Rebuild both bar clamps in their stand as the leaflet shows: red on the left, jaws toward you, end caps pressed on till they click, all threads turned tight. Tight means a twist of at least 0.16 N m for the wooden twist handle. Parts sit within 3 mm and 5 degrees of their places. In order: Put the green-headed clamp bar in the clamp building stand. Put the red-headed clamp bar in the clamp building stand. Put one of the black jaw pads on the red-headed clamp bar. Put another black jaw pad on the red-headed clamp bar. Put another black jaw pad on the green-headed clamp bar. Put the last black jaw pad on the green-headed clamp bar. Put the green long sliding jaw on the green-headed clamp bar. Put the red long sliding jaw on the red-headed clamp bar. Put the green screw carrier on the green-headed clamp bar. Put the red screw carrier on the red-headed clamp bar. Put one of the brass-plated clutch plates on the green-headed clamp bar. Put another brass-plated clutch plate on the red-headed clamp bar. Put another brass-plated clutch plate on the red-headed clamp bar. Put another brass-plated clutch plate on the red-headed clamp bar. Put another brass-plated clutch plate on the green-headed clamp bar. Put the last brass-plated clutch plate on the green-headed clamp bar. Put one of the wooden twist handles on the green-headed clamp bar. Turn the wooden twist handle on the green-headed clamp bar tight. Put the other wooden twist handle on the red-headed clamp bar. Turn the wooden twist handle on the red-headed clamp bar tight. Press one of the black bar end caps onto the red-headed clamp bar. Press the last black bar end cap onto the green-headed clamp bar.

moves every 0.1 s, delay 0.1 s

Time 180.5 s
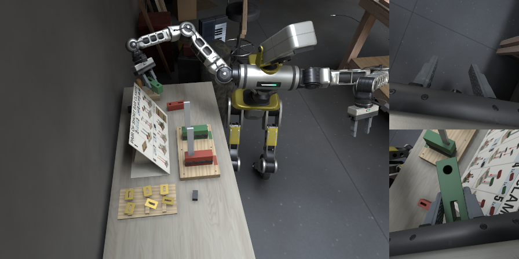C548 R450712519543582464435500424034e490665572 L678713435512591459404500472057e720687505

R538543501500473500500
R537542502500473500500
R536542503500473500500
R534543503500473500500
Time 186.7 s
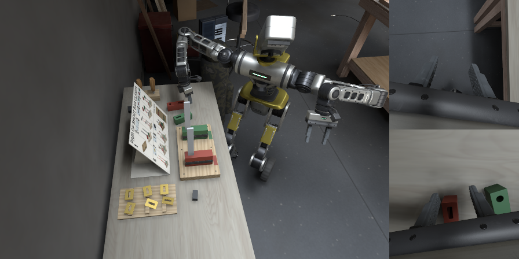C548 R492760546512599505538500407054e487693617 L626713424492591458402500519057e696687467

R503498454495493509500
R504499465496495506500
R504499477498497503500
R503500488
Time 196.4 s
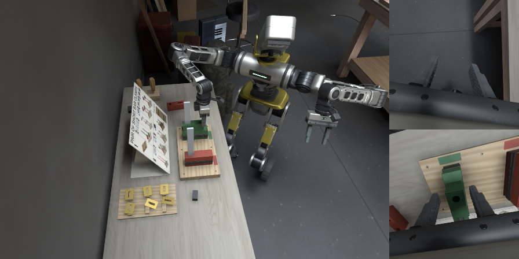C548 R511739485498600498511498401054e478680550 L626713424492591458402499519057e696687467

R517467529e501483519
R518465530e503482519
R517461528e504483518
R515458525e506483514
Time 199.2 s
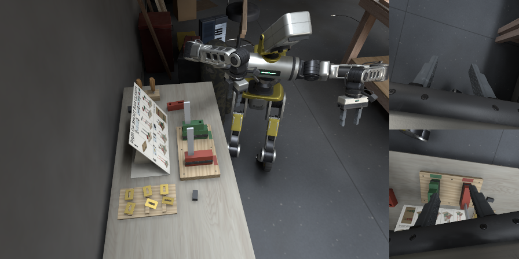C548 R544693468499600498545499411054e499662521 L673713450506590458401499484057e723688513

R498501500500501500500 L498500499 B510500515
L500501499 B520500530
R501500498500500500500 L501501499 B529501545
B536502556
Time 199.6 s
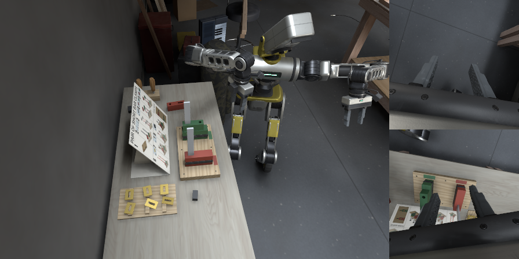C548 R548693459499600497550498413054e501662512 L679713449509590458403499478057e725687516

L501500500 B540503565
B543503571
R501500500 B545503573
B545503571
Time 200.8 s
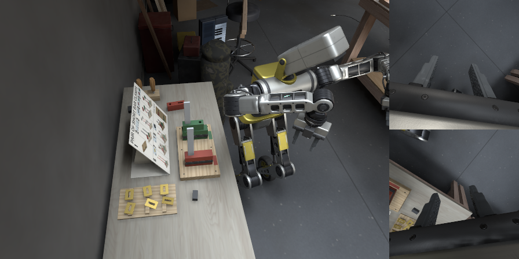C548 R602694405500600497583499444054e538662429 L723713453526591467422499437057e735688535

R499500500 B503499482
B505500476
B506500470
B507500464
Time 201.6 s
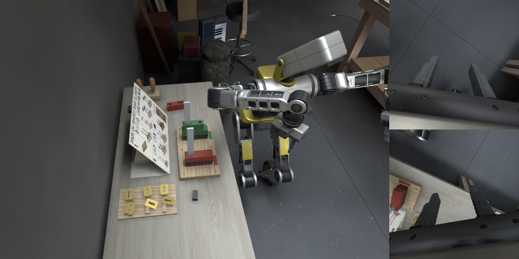C548 R580693403500600497571498429054e523662438 L709713427519591462411499454057e737687507

B512499436
B513500432
R499500500 B514499428
B514499425
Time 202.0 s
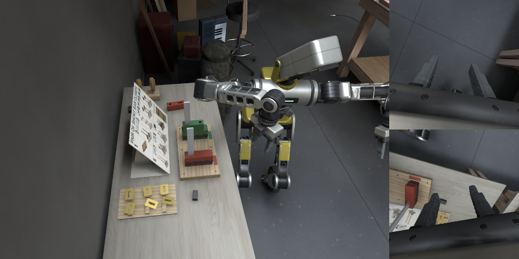C548 R559693405499600497555498417054e511662451 L690713403511591459404500472057e734687477

L499499499 B514499422
B515499419
B515499417
B515499416
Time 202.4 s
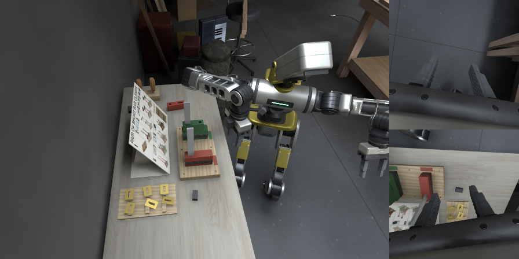C548 R535693414498600498534498406054e499662469 L662713380501591458400500496057e722687442

B516499416
L500500501 B516499416
B516499416
B515498416
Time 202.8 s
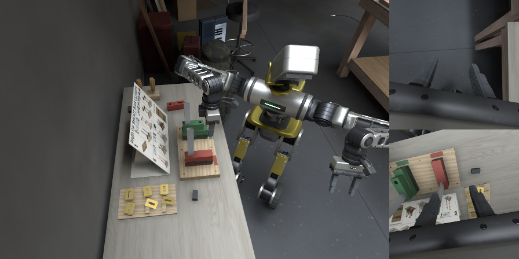C548 R512694428498600498509498400054e491662491 L626713364491591459402500521057e700687409

B515498418
B515499420
B514500422
B514499425
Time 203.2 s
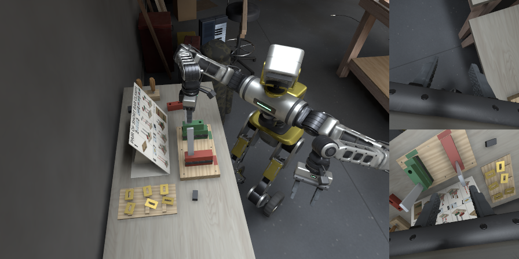C548 R494694448498600499484498401054e490662514 L589713358481591462410500544057e672687382

B513499429
B512499433
B511499438
B511500443
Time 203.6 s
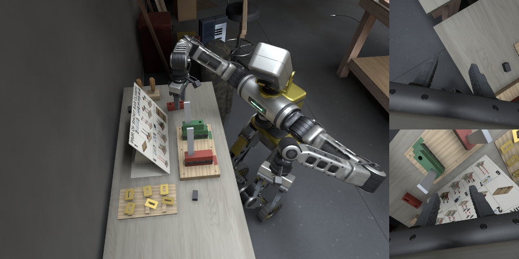C548 R484694468497600499464498407054e493662533 L557713359473591467422500562057e642687366

B510500448
R500500499 L501500499 B509500453
B508499459
B506500465
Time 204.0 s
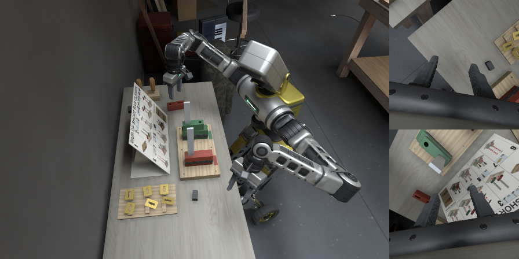C548 R478693483497600500450498414054e498662547 L535713364469591472432500574057e618687358

B505500471
R501500499 B504500478
B503500485
R500500499 L501500500 B502500492
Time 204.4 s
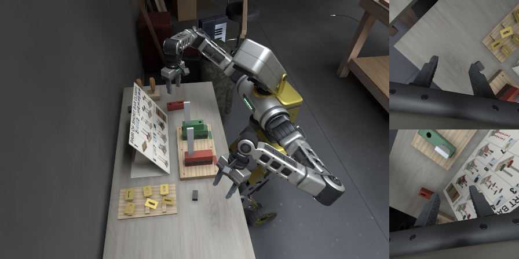C548 R476694491497600500443498418054e501662554 L523713369466591474438500579057e605687355

hold
hold
hold
hold
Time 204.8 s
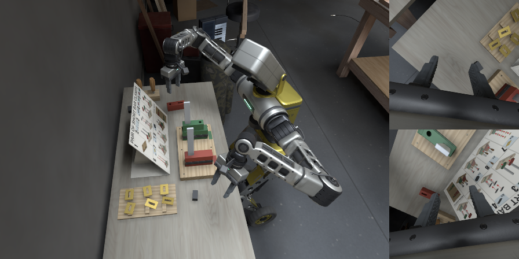C548 R476693492497600500442498418054e502662555 L522713369466591475439499579057e602687355

hold
R498503508500504499500e504498507
R497507518500508499500e508498515
R495514530500516498500e508504524
R493521537501524496500e506511528
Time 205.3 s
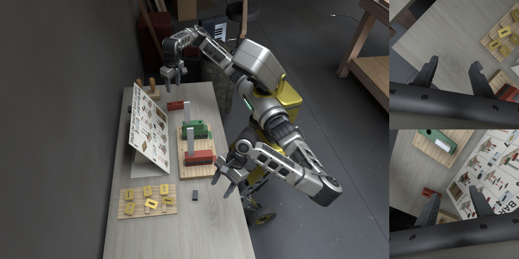C548 R475695495498600500438499422054e504662558 L522713369466591475439499579057e603687355

R492525539502530495500e506514528
R494526537502532495500
R495526534503533496500
R495526531504534496500
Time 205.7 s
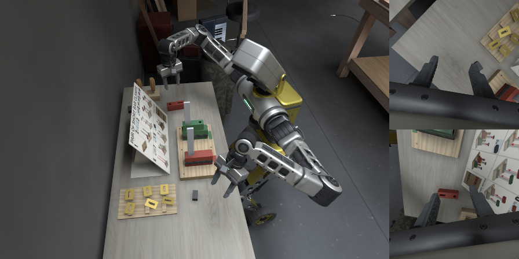C548 R473705511505600501411505454054e506668570 L522713369466591475439499579057e603687355

R495525528505533495500
R496524527505533495500e505509513
R496525526506533496500e505508512
R496526525507533497500e504509510
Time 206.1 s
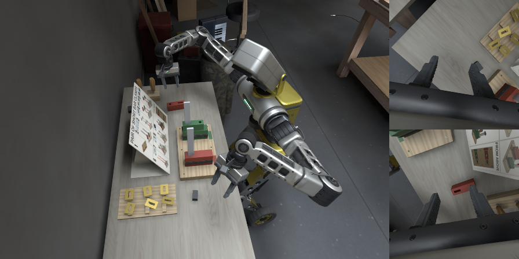C548 R471716524513599503401513503054e508673577 L522713369466591475439499579057e603687355

R496527523507533496500e501513509
R496528523508533496500
R497530523509532497500
R497532522509532497500
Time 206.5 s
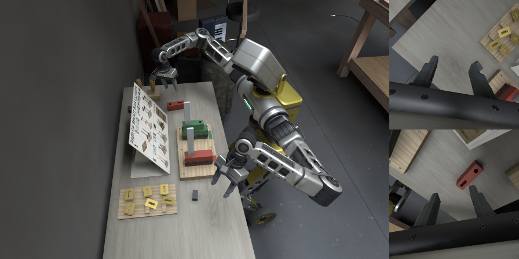C548 R469728534521598505416516552054e509678582 L522713369466591475439499579057e603687355

R497535521509532497500
R497539519510532497500
R497542516510529498500
R498543513509525498500e494519500
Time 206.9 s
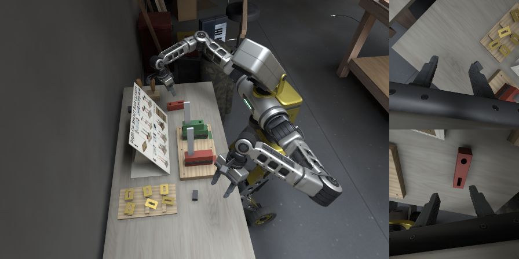C548 R468743544529595506451509587054e509684584 L522713369466591475439499579057e603687355

R500534508507517499500e495517500
R500523503504510500500
R500511500
R500504500500501500500
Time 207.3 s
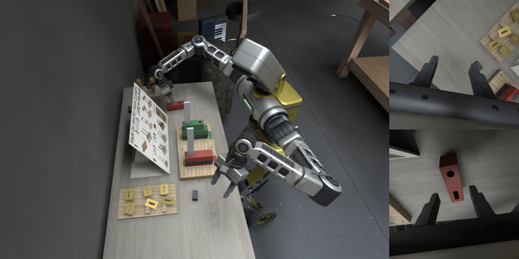C548 R468758547533594508476500597054e507690583 L522713369466591475439499579057e603687355

R500500500
hold
R500501500
R500508500
R500517500501501500500e497509499
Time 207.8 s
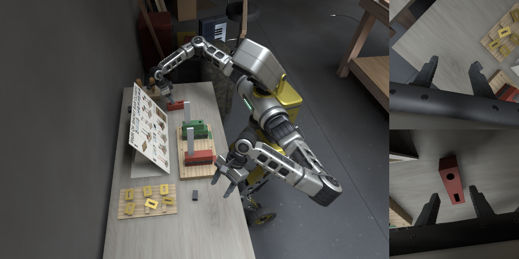C548 R468759547533594507477500597054e507690583 L522713369466591475439499579057e603687355

R500525499e497513499
R500527499e496513498
R500522500
R500514500
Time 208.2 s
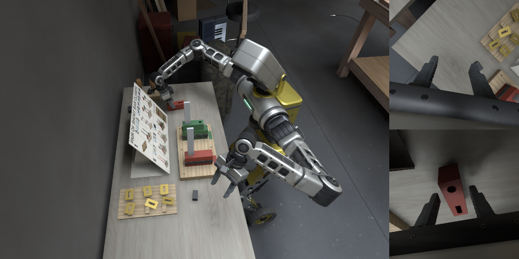C548 R468769547534594508478499598054e505695583 L522713369466591475439499579057e602687355

R500507500
hold
hold
R500500500500500500460
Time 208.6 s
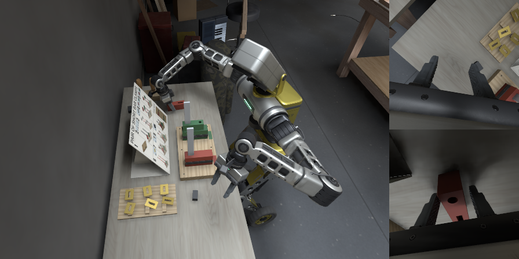C548 R468773547534594508478499598054e504696582 L522713369466591475439499579057e603687355

R500500500500500500460
R500500500500500500464
hold
R500498500
R500491500
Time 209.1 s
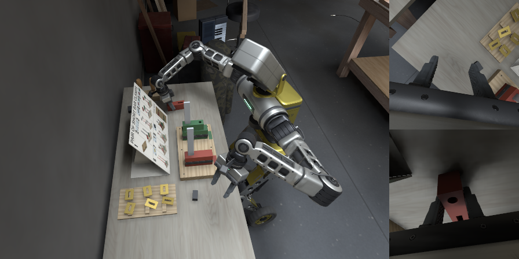C548 R468773547533594508478499598034e505696582 L522713369466591475439499579057e603687355

R500481500500498500500
R500467499500492500500
R501456498500487500500
R502450495500482500500
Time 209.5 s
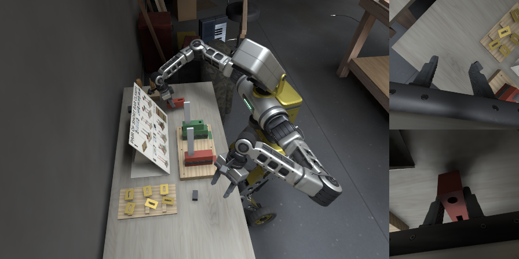C548 R468765547533594510473499596034e506694583 L522713369466591475439500579057e603687355

R503448492500479499500e501480496
R504448488500476499500e499478492
R506449486500473499500
R507451483500471500500
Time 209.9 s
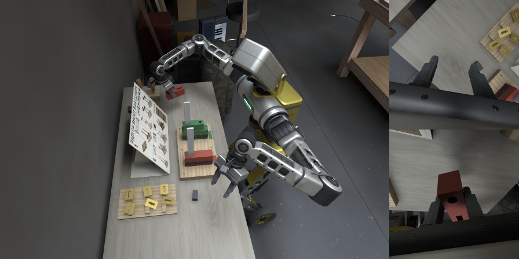C548 R469743544528594519445500584034e507686582 L522713369466591474439500579057e602687355

R507452480500469500500e498475486
R508455477501468499500e501465482
R508458475501468500500e504463480
R509461473500468500500e507465480
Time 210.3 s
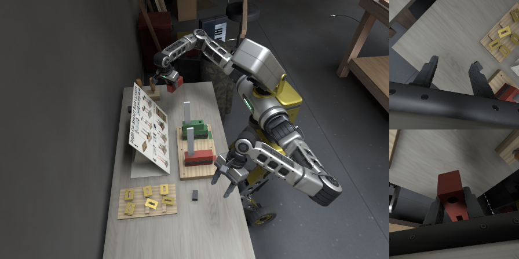C548 R472723535517594530413500550034e506675576 L522713369466591474439500579057e602687355

R509463472500468499500e507470481
R510465471500468499500e508470480
R511468469500467500500e509473480
R511470467500467500500e511473479
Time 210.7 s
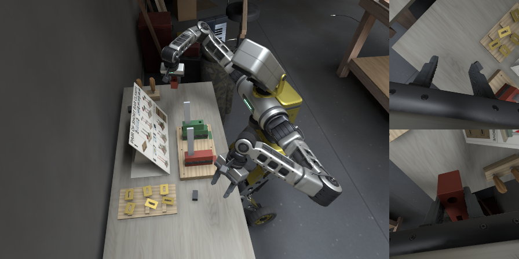C548 R476707523501594534400500504034e509661568 L522713369466591474439500579057e602687355

R511471465500468500500e509477479
R512472463500468500500e506483480
R513475462500468500500e503488480
R514477460500468500500e502489479
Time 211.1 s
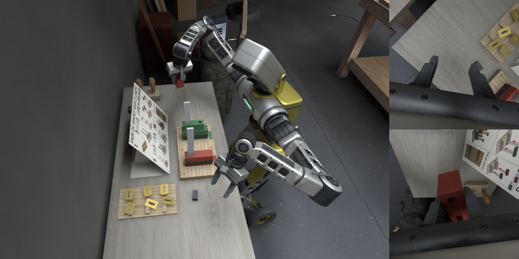C548 R481694508485594530410500456034e513651559 L522713369466591474439500579057e602687355

R515479457500468500500e501490477
R516482454500468500500e501491474
R518486452500468500500e500493472
R519490451500469500500e500494471
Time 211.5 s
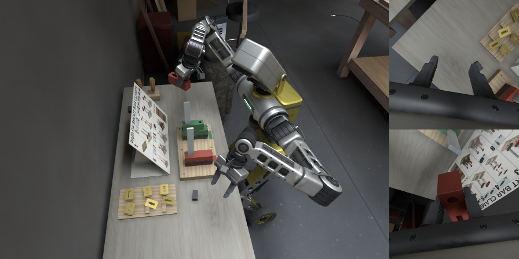C548 R487686490472594520442500419034e514647549 L522713369466591474439500579057e602687355

R519496450500471501500e499496470
R519506451500474501500e497500470
R518516454500476500500e495503472
R514526464500480500500e492507480
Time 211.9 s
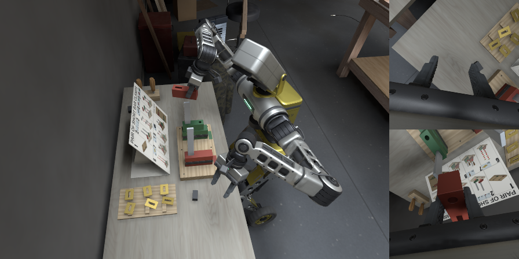C548 R495684468466594506482500402034e513646536 L522713369466591474439500579057e602687355

R510532475499484500500e490510488
R505529487499489500500e491509496
R502521496500493500500
R501510499
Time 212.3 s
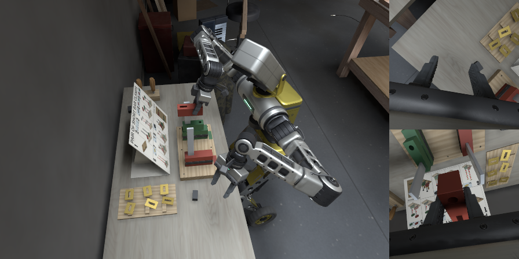C548 R500697456466594497507500400034e509649529 L522713369466591475439499579057e603687355

R500503500
hold
hold
R504498493
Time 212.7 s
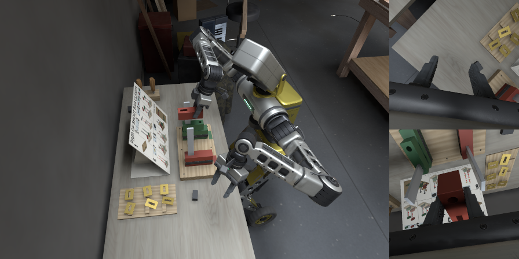C548 R500700456466594497510500400034e508650529 L522713369466591475439499579057e603687355

R508498483500500501500
R512499474
R514499471499500501500
R512502476499500501500
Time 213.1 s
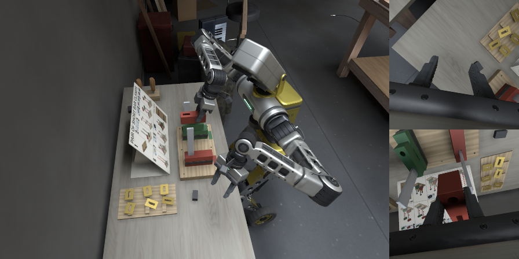C548 R504700448466594497510500400034e509650522 L522713369466591475439500579057e603687355

R508505484
R504506492
R501507498
R500510501
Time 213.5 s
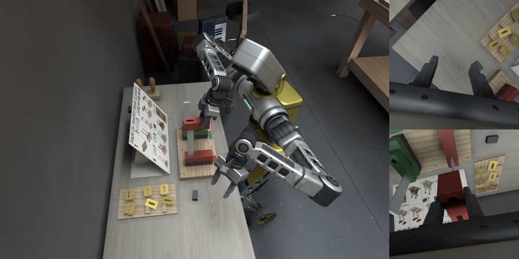C548 R507702442465594496510500400034e511650514 L522713369466591475439500579057e602687355

R500514501e499501500
R500526500e497504498
R501538500e493509495
R500547500e490513492
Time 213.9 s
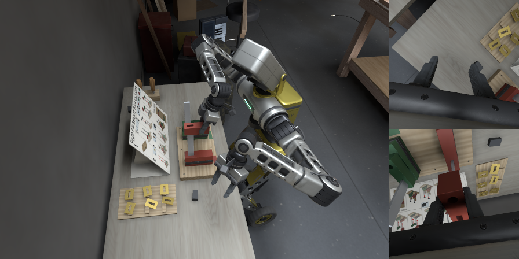C548 R506712442465594496510500401034e510652514 L522713369466591475439499579057e602687355

R500551500e490515490
R501553501e491517488
R501551501e492517486
R501543500e494515487
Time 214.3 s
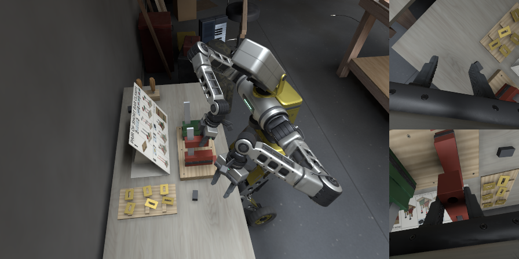C548 R507734442465594496510500401034e506658510 L522713369466591475439499579057e603687355

R501534500
R500522500
R500513500
R500505501
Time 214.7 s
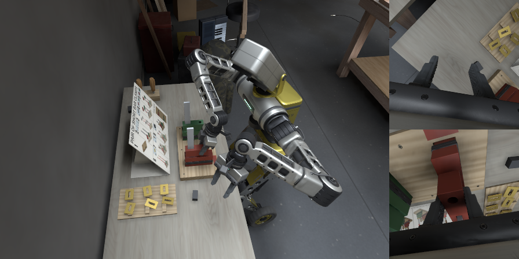C548 R507748442465594496510500400034e503664505 L522713369466591475439499579057e603687355

hold
hold
R500501500500500500515 L500500500500500500493
hold
hold
